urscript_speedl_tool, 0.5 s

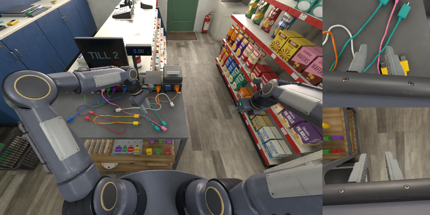R 382 495 367, 0 94 34, 100 0 1, 31. L -81 551 426, 31 94 -13, -40 0 -92, 32. Base. Head 0 52. Camera 1505, 0 79 62, 100 0 0

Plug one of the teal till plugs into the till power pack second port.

speedl(in_tool([0.000, 0.002, 0.001, 0.00, 0.00, 0.00]), a=5) # right
rq_move(183) # right
speedl(in_tool([0.178, 0.008, 0.072, -0.36, -0.01, 0.98]), a=5) # left
rq_move(181) # left
set_base([0.000, 0.000, 0.000])
set_head([0.00, 0.00])
